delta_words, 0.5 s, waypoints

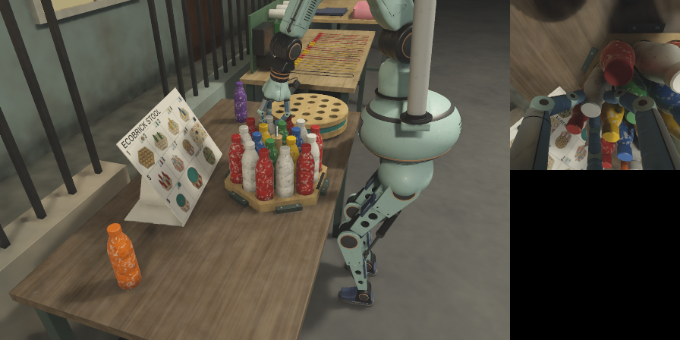R 33 543 1171, -19 98 9, 18 12 -98, 32, tips 0 -25 146, 20 12 145, -22 12 146. Base. Camera 724, -2 54 84, 100 4 0

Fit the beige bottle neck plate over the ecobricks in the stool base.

R left 1 up 61 open 26t500488501i512507501m490506501
